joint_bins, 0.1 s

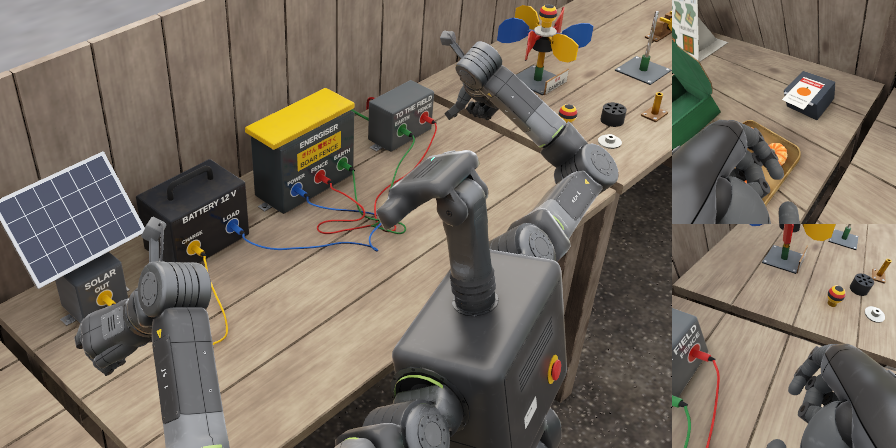R joints 143 98 -97 101 -125 111 -77, 364 -655 165, 43 3 -90, -30 -94 -17, 28, tips 16 18 106, 16 76 108, 6 44 74, -10 40 66, -21 39 60. L joints 151 70 -95 109 91 -96 86, 467 336 288, 21 -37 -90, -76 -64 9, 12, tips 17 -28 106, 17 -66 108, 7 -43 74, -10 -40 66, -21 -40 60. Torso joints 155. Base. Camera -244 975 1236, 38 -68 -63, -87 -49 0

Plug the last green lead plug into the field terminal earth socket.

done
